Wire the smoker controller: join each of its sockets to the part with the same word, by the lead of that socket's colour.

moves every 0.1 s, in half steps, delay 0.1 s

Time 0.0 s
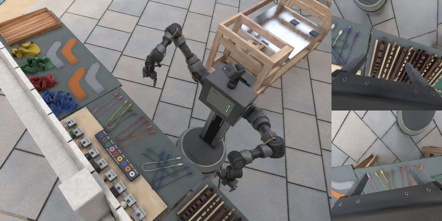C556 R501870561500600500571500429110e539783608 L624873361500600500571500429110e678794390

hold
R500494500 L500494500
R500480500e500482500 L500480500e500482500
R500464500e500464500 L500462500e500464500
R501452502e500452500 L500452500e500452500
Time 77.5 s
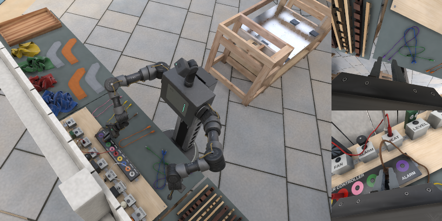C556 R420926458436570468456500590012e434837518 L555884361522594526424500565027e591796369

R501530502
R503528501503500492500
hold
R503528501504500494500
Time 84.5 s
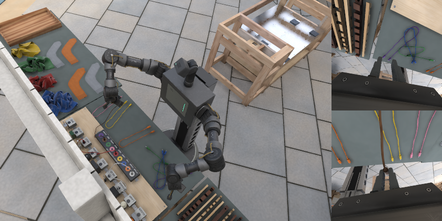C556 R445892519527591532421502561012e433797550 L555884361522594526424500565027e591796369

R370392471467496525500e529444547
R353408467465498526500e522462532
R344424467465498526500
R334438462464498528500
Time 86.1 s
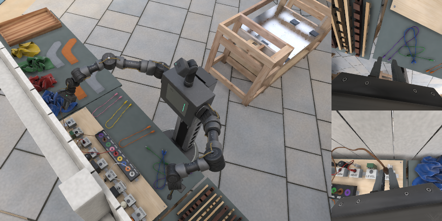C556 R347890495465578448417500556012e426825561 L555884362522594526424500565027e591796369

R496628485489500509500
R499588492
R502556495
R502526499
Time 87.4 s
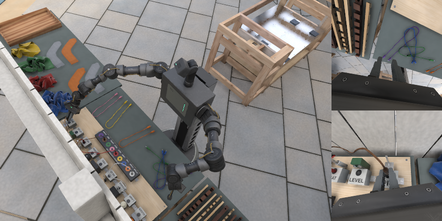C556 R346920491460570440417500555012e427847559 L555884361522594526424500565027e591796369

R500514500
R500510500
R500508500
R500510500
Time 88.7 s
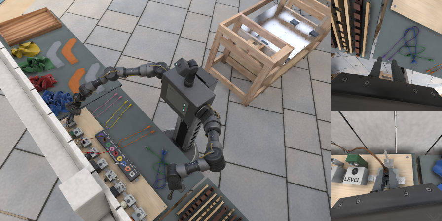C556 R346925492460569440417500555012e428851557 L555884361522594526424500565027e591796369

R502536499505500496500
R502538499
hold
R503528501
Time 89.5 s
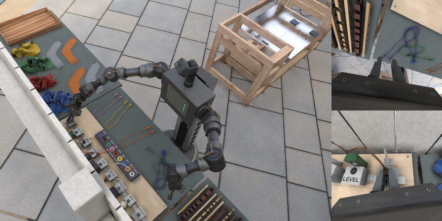C556 R346926491460569440417500556012e428852556 L555884361522594526424500565027e591796369

R502500499500498500500
hold
hold
R502500499500500500515
hold
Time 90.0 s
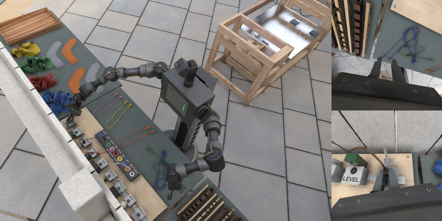C556 R346926491460569440417500555012e428852557 L555884361522594526424500565027e591796369

hold
hold
hold
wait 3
R507482512 L491506519500496500504
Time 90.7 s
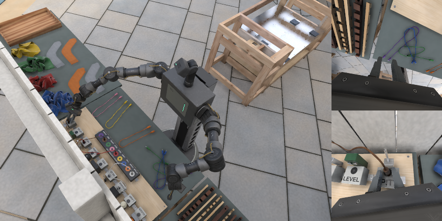C556 R346927491460569440417500555027e428852557 L555884361522594526424500565027e591796369

R515460524501500497500 L479512542502492499500
R524430540506504493500 L466518569503482501500
R530410546512506486500 L454522587503472501500
R539394546521510478500 L446526602503460501500
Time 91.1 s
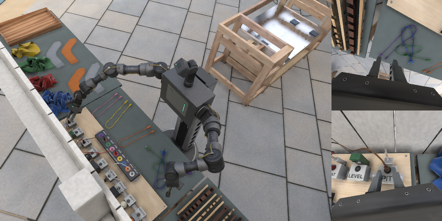C556 R349920495461571441417501556027e427845565 L551886369521594528421500561031e591798368

R552390545530514468500e499386507 L441530610504452500500e499536487
R578406545537518460500 L438532614505444502500e497540488
R602428550542522456500 L437532612507442501500e494544487
R620450553543522453500 L437530612507440501500e487544490
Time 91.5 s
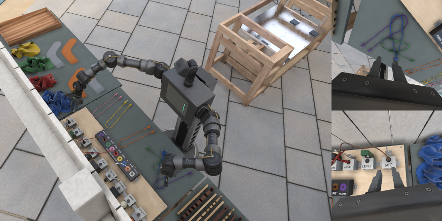C556 R359900505471586458423505564027e427825571 L539892389511593534406499534031e591804366

R629460553543522453500 L435528613507438501500
R633468552543522453500e507440460 L435530613507438501500
R636472548543522453500e510432452 L436530610507438501500
R640470549543522453500e515428454 L437532607505438502500
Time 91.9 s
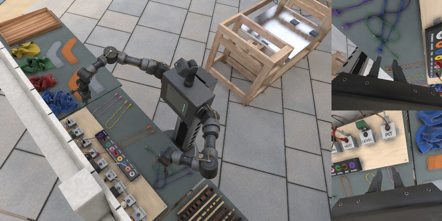C556 R383891515495599486435507576027e429812567 L527898411496592539400498494031e586813364

R638470548540520457500e520428461 L438534605505438502500
R623472543533518466500e520438476 L438544605505440502500
R598478536524514475500e515456489 L439556602505442502500
R567486524514508483500e511472495 L445578591505446502500
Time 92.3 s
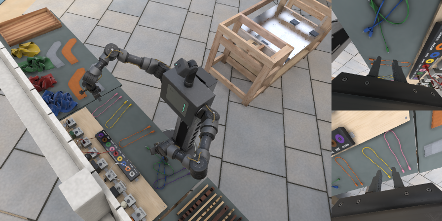C556 R409886524521597511447502585027e432799561 L515905432480591537411498455031e572821367

R539492514509504490500e507482495 L454594576505450502500
R518496506 L470598548505460502500
L483588522503470501500
R504498498 L495562504
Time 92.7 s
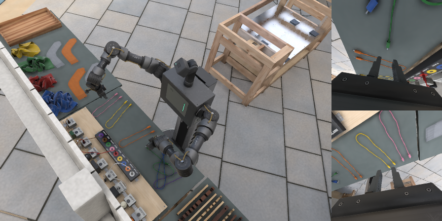C556 R418884527529594517451500587027e434794561 L506921447468589532431500428031e556837374

L501536502498494501500
L500516500
hold
L500502500
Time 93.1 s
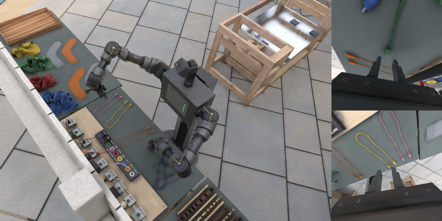C556 R419884527530594517451500587027e434794561 L505930448465589529436500423031e555846375

hold
hold
hold
R500500500
hold
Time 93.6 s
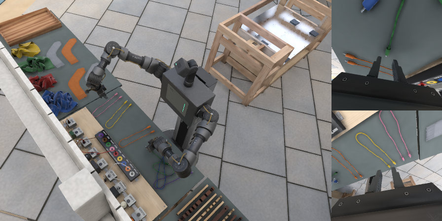C556 R419884527530594517451500587027e434794561 L505930448465589529436500423031e555846375

hold
L499522503502500499496
L495544504502502499493
L495552504e501540508
L496540502e502530506
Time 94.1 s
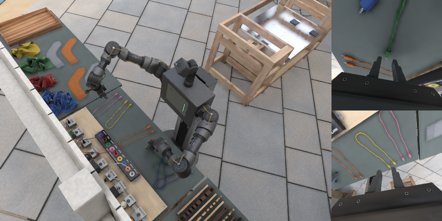C556 R419884527530594517451500587027e434794561 L505934448466589530436501424024e556850376

L500528500e503520503
L502518499
hold
hold
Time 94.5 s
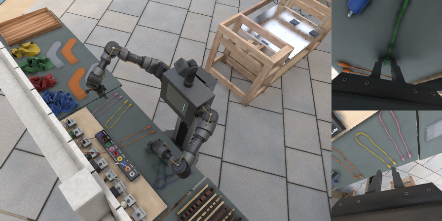C556 R419884527530594517451500587027e434794561 L505941448466589530435501424024e556854377

L501504502500500500500
L501504502500500500476
hold
hold
hold
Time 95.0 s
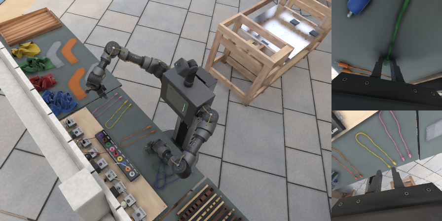C556 R419884527530594517451500587027e434794561 L505941448465589530435500424015e556854377

L500504500
hold
hold
L508482492500504500500
L516458482499508503500
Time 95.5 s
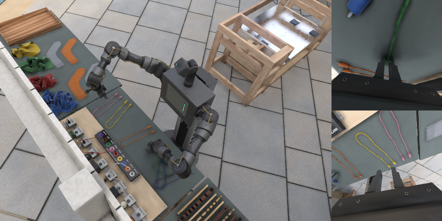C556 R419884527530594517451500587027e434794561 L505941448465589530435500424013e556854377

L525424472499520509500
L534404464497534514500e560420457
L541388459497548519500
L543380458496556521500
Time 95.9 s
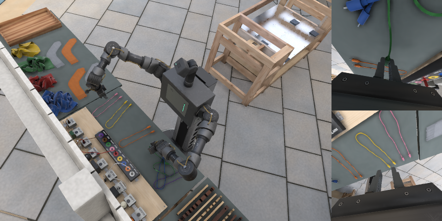C556 R419884527530594517451500587027e434794561 L510925442465587534424494436013e564844370

L543376458493560525500
L539376459493560529500
L536376463493560534500
L534378464492558536500e605436492
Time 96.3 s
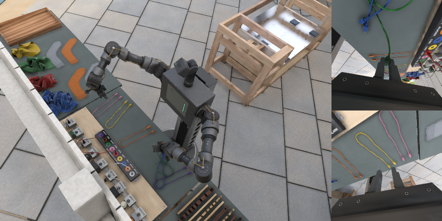C556 R419884527530594517451500587027e434794561 L518901434465582545407476471013e583828363

L532380467491556539500e601442498
L529378470491556541500
L526380474491556545500
L523382477492554547500
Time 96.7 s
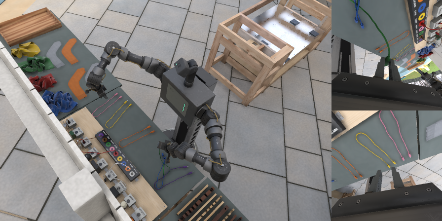C556 R419884527530594517451500587027e434794561 L524877428463576553413451509013e604817362

L519384479491552550500
L517386480489552550500e562480513
L518386481488550553500e556482515
L516388482489548555500e548486514
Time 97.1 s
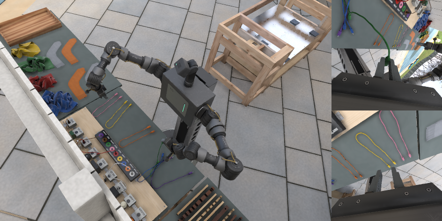C556 R419884527530594517451500587027e434794561 L529855423459567563443428540013e619813364

L515390485487546556500
L515390485485546556500
L513388486484544559500
L512388486484542559500
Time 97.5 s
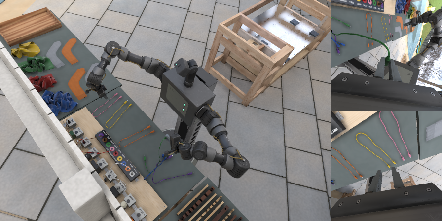C556 R419884527530594517451500587027e434794561 L532833420457557570488420558013e627810367

L511388489483538562500
L509388492481536562500
L508388492481532562500e508480508
L505386496481530562500e503476507
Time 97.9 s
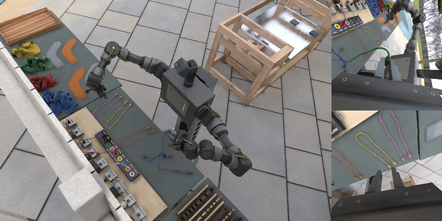C556 R419884527530594517451500587027e434795561 L534811418454547575536433564013e630808368

L503384497480526565500
L501384497479522568500
L499380498479520568500
L498380501482518564500
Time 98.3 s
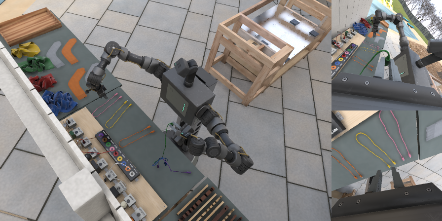C556 R419884527530594517451500587027e434794561 L534788417448536578571467562013e630803369

L498390501486514554500
L498406501489510540500
L500436500494506522500
L501460502
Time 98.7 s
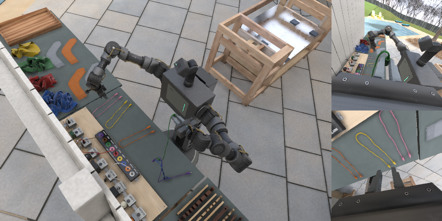C556 R419884527530594517451500587027e434794561 L534767417445526579582499557013e626799370

L501482502
L500494500
hold
hold
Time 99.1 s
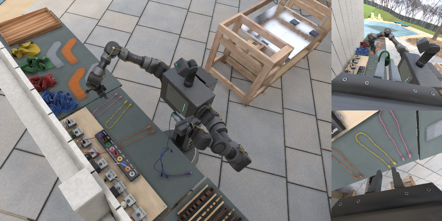C556 R419884527530594517451500587027e434794561 L534764417445525580582500557013e625796370

hold
hold
L489514515
L477530532e495504498
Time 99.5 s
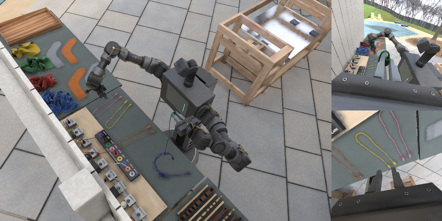C556 R419884527530594517451500587027e434794561 L534764417445525580582500557013e625796370

L459550552
L448564568
L439586576500502496500
L437602577500504489500
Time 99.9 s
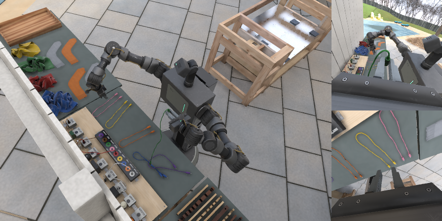C556 R419884527530594517451500587027e434795561 L526775428446526580583500556013e622798369

L444616567497508473500
L454624555495514457500e421484499
L467628534492518445500
L472632521493516442500
